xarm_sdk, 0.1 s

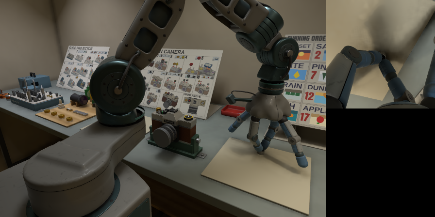R 501 -225 33, 0 0 -100, 92 -40 0, 0, tips 0 -10 157, 112 0 148, 0 9 157, -111 0 148. Base. Camera -90 -313 350, 75 56 -35, 59 -81 -3
arm.set_servo_cartesian([500.7, -225.0, 32.6, -180.0, 0.0, 66.3])
arm.set_gripper_position(2)
arm.move_thumb(0.0, -10.4, 156.7)
arm.move_index(111.9, 0.0, 147.8)
arm.move_middle(0.0, 9.0, 157.2)
arm.move_ring(-111.2, 0.0, 147.7)
base.move(0.0, 0.0, 0.0)

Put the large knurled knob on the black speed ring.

arm.set_servo_cartesian([500.8, -225.0, 35.5, -179.9, 0.0, 66.3])
arm.set_gripper_position(0)
arm.move_thumb(0.0, 2.7, 148.7)
arm.move_index(104.9, 0.0, 152.8)
arm.move_middle(0.0, -12.0, 143.7)
arm.move_ring(-104.2, 0.0, 151.7)
base.move(-0.1, 0.0, 0.0)
